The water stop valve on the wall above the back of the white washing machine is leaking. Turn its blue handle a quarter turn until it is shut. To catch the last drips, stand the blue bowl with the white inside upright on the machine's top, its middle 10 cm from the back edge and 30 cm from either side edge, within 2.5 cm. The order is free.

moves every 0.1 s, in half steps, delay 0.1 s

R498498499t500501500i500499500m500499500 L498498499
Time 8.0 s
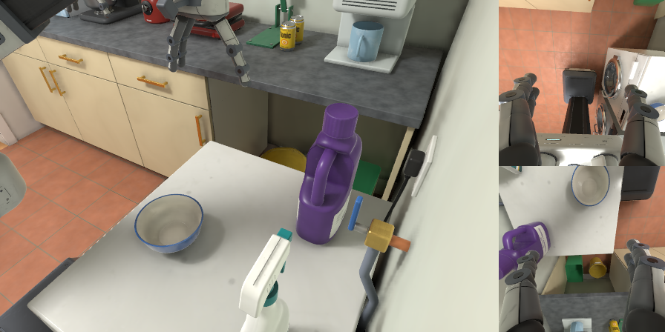C541 R480556380500600500414500551126t500425646i512574647m488574647e458505376 L385557488499600499586500449126t500575645i512426647m488426647e367504473

R499498496501504498500t500509500i500491500m500491500
R504500491502508494500t500512500i500488500m500488500
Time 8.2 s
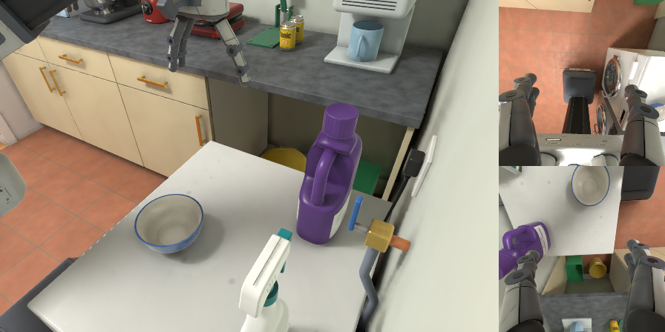C541 R481557380500600500414500551126t500428646i512571647m488571647e458505376 L385557488499600499586500449126t500575645i512426647m488426647e367504473

R511502482503514488500t500511500i500489500m500489500
R517504475502520484500t500508499i500490499m500490499
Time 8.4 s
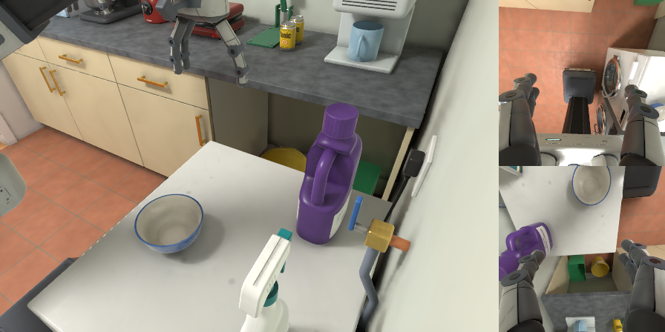C541 R482557379504600501417503555108t500436646i512562647m488562647e457506374 L385557488499600499586500449126t500575645i512426647m488426647e367504473

R518506470503526480500t500506500i500489500m500489500
R523508467504530476500t500506500i500489500m500489500
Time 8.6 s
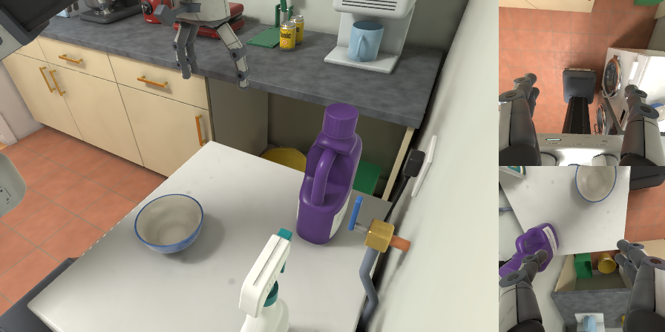C541 R484558377508600501421506560101t500440646i512557647m488557647e456506373 L385557488499600499586500449126t500575645i512426647m488426647e367504473

R524508463504530476500t500506500i500488500m500488500
R526508463504530476500t500507500i500489500m500489500
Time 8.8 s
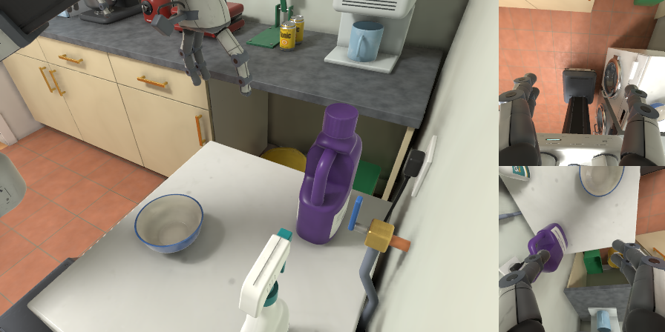C541 R486559373517599501429512569091t500443646i512551647m488551647e454508370 L385557488499600499586500449126t500575645i512426647m488426647e367504473

R526510463504532476500t500508500i500489500m500489500
R526510465505532474500t500508500i500488500m500488500
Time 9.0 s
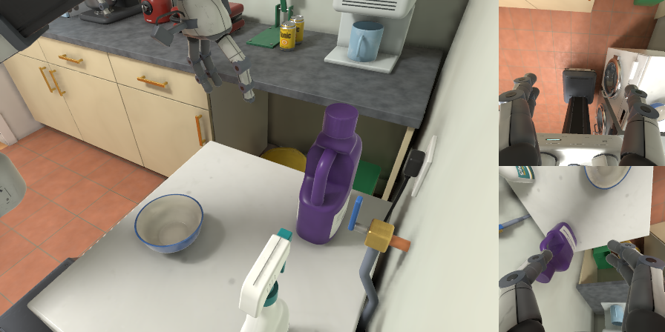C541 R490560368527596500440517578077t500448646i512542647m488542647e451511366 L385557488499600499586500449126t500575645i512426647m488426647e367504473

R524510465505532474500t500509500i500488500m500488500
R524510463505532474500t500509500i500489500m500489500
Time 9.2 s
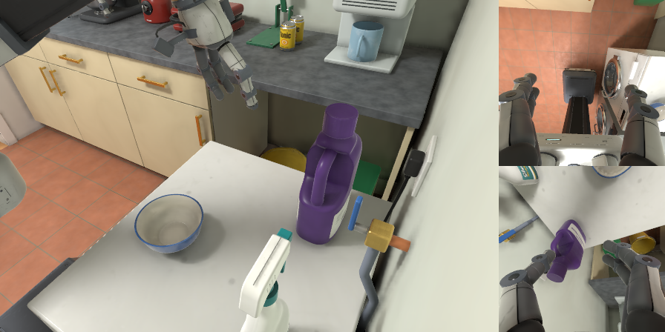C541 R493561366533594498449520583068t500452646i512537647m488537647e450512365 L385557488499600499586500449126t500575645i512426647m488426647e367504473

R526510463504530476500t500509500i500495500m500495500
R526508463504530476500t500511500i500496500m500496500
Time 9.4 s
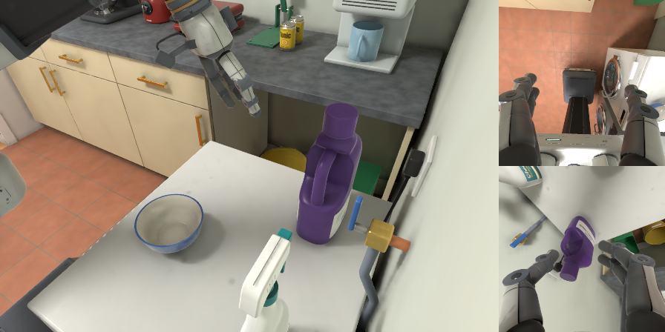C541 R496563362541591495460522589056t500458646i512531647m488531647e448515363 L385557488499600499586500449126t500575645i512426647m488426647e367504473

R526508463504532476500t500512500
R526510463505532474500t500503499i500495499m500495499
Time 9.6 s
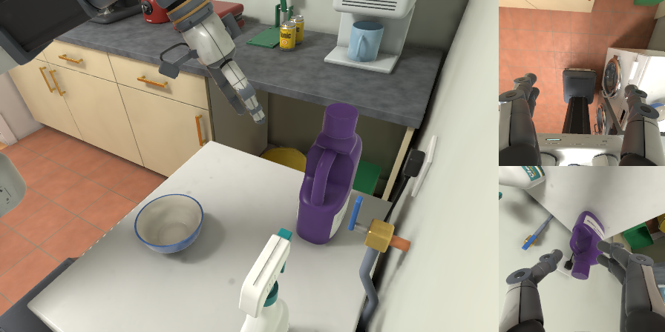C541 R499564358548587492472524593048t500464646i512529647m488529647e446518361 L385557488499600499586500449126t500575645i512426647m488426647e367504473

R526510465505530474500t500511497i500489497m500489497
R526510465505530474500t500504499i500497499m500497499
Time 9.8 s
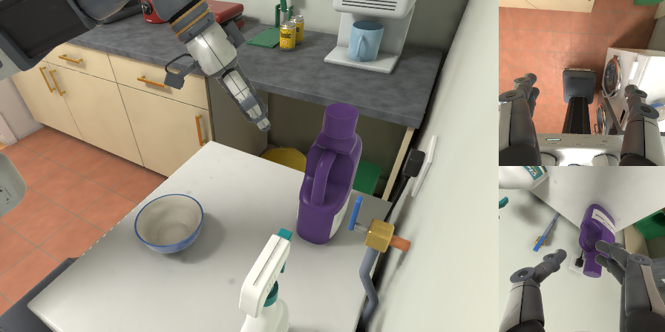C541 R503565353556582486488524596039t500469645i512525646m488525646e445523360 L385557488499600499586500449126t500575645i512426647m488426647e367504473

R528510464504532476500t500511498i500495499m500495499
R528510464504532476500t500498501i500506501m500506501
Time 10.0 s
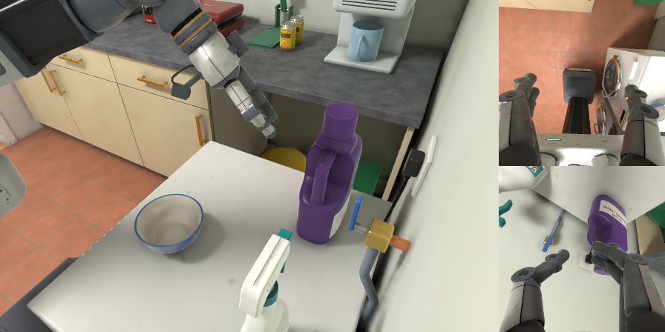C541 R506567349561577481502523597031t500474644i512523645m488523645e445526359 L385557488499600499586500449126t500575645i512426647m488426647e367504473

R529508462505530474500
R527510461505530474500
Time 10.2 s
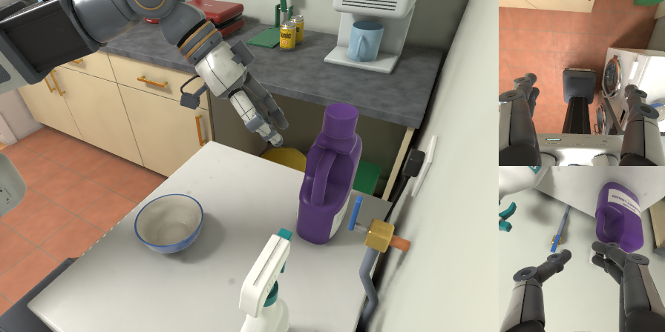C541 R508567346564573477511521597033t500474644i512524646m488524646e445528359 L385557488499600499586500449126t500575645i512426647m488426647e367504473

R527510461505530474500t500498501
R529510462505532474500
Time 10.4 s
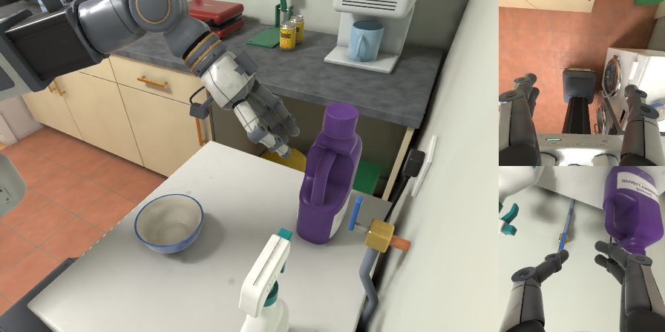C541 R511569342567568471523518596039t500471645i512527646m488527646e446531359 L385557488499600499586500449126t500575645i512426647m488426647e367504473

R529508462505532474500
R529510462507530475500
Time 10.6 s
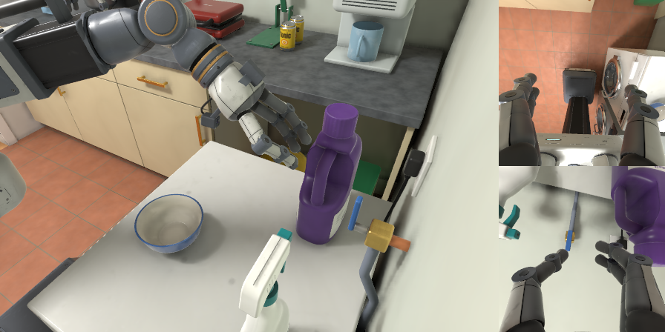C541 R516570337570561462539513591040t500471646i512528646m488528646e448537359 L385557488499600499586500449126t500575645i512426647m488426647e367504473

R526510463506528477500
R524508465506526479500
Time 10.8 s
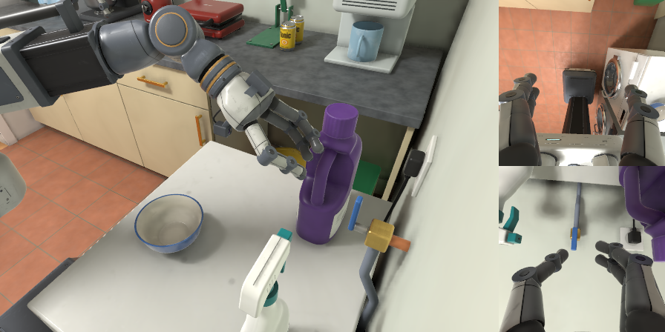C541 R518571334570557458546508588040t500471646i512528646m488528646e450538358 L385557488499600499586500449126t500575645i512426647m488426647e367504473

R520504472503522482500
R513502481501516488500
